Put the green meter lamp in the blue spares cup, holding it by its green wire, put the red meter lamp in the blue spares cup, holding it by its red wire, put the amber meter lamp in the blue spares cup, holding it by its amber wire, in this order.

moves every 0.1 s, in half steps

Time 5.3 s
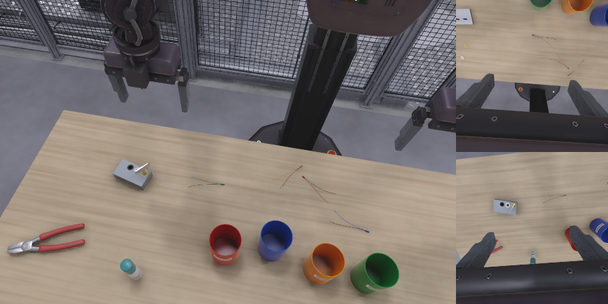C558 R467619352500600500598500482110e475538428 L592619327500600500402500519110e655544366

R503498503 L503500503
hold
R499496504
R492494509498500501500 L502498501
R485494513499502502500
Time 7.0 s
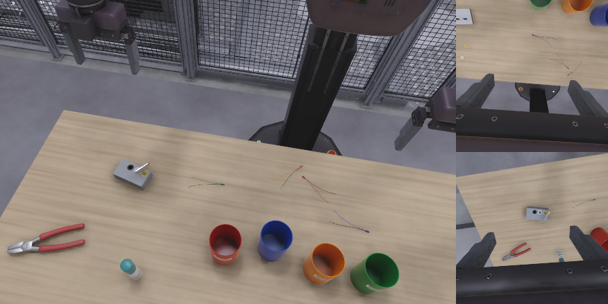C558 R440619377499599490597499477110e469543454 L592619327500600500402500519110e655544366

R480530550494498495500
R485536546494496493500
R494542542496492493500
R503548537496490493500e482546530
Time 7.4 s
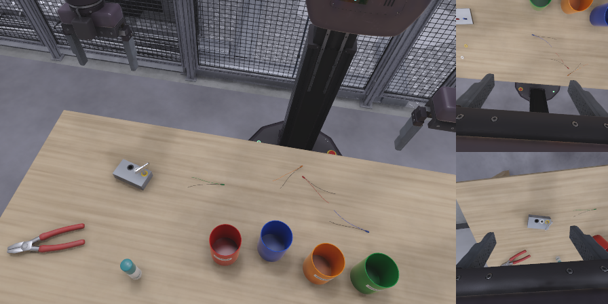C558 R436628387505599485598492482110e466551464 L592619327500600500402500519110e655544366

R512552528495488491500e481552527
R522558518495484489500e483552520
R531560512495480491500e481560514
R540558501493478492500e481562508
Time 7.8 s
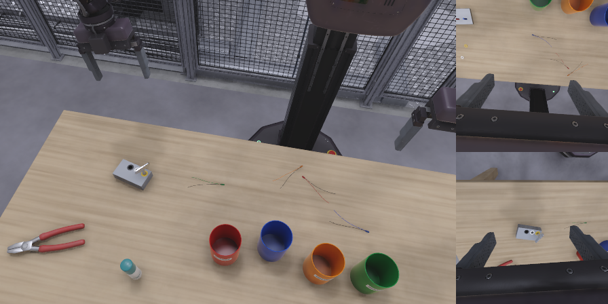C558 R441641390515597482599484496110e462563470 L592619327500600500402500519110e655544366

R548556492493476492500e484558501
R554552484493472492500e483558493
R560548476492470494500e484558482
R564542470493466496500e484552475
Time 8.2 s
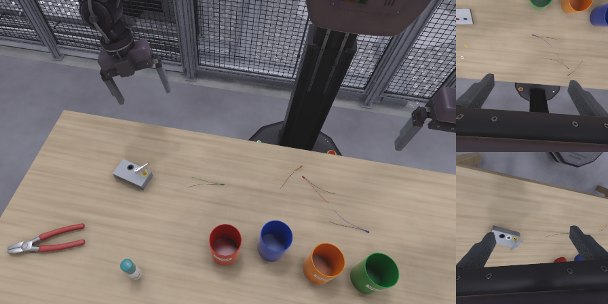C558 R453653385524595481596479518110e459575469 L592619327500600500402500519110e655544366

R567536467491464497500e486550469
R567530465491464498500e487544464
R566524463492462500500e487534458
R567518465492460502500e491526455
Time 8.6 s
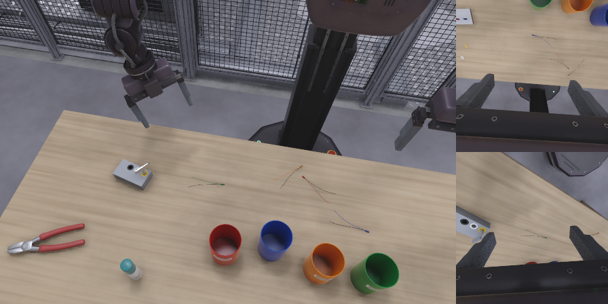C558 R468660377530594484586480547110e456584462 L592619327500600500402500519110e655544366

R563514466491460505500
R559508468492462507500
R553502469492462509500e496508453 Le493500498
R546498474491462511500e497498455
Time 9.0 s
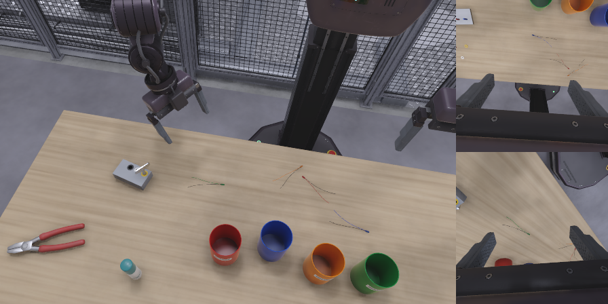C558 R479662370530594486571488569110e455587454 L592619327500600500402500519110e655544366

R543494470490458516500e497490449 Le493500498
R535494477493462517500e500490452
R526492482494466516500e502484458 Le496500499
R518492484494470516500e505480461
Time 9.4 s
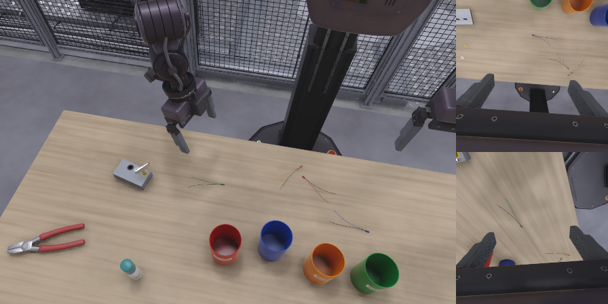C558 R486661364521597489548499588110e455585445 L592619327500600500402500519110e655544366

R510488484495474518500e502478466
R505488490497476518500e505474467
R502486491497476518500e504476472
R495484491497478518500e505474475
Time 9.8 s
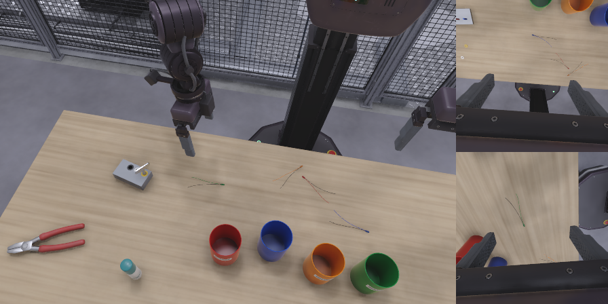C558 R486658362510599489530507595110e456580439 L592619327500600500402500519110e655544367

R494486493497482518500e506474477
R492486494497486518500e506478479
R493486496498486515500e507476481
R491486497498488513500e507478483
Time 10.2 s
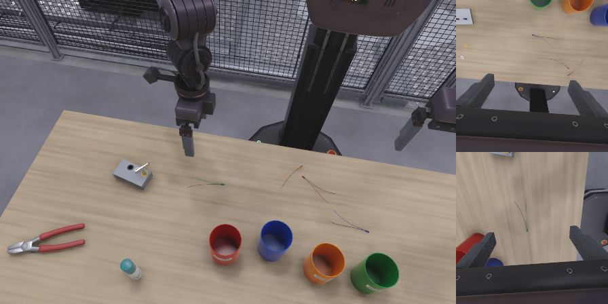C558 R484656360499599488517512598110e457575436 L592619327500600500402500519110e655544367

R491488497499490511500
R494490500498494509500
R496492499498496509500
R498494501500496506500e505486488
